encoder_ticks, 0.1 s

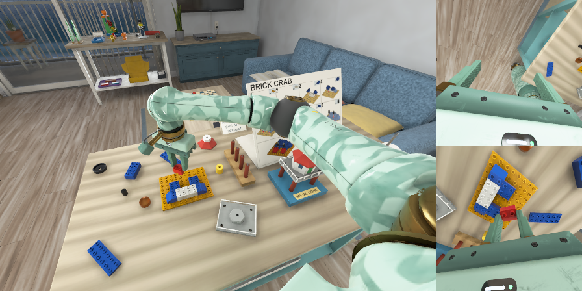R joints 89 31 -78 89 117 -115 -28, 556 -152 864, 0 0 -100, 84 54 0, 30. L joints 116 57 -81 84 -141 144 152, 534 382 1063, 0 0 -100, 0 -100 0, 110. Torso joints 239. Base. Camera 179 -47 1280, 62 -41 -67, -56 -83 0
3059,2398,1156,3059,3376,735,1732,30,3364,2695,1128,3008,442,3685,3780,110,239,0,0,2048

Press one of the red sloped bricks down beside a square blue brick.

3034,2361,1189,3027,3355,708,1505,0,3364,2695,1128,3008,442,3685,3780,110,239,0,0,2048
